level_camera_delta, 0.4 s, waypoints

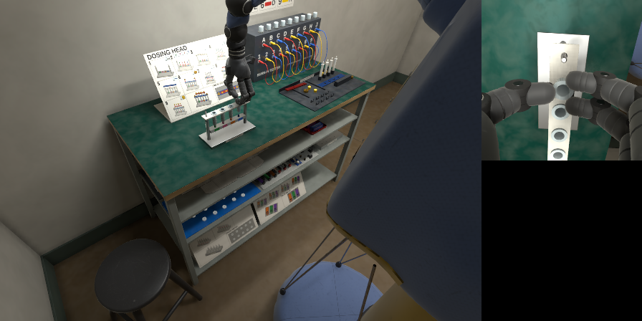R -13 532 925, 2 100 2, 61 0 -79, 10, tips 0 -18 158, 15 13 160, -15 15 160. Base. Camera 1474, 0 68 73, 100 1 0

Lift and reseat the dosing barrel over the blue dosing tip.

R500504499500500500490t500502500i500499499m500497499 B500500500
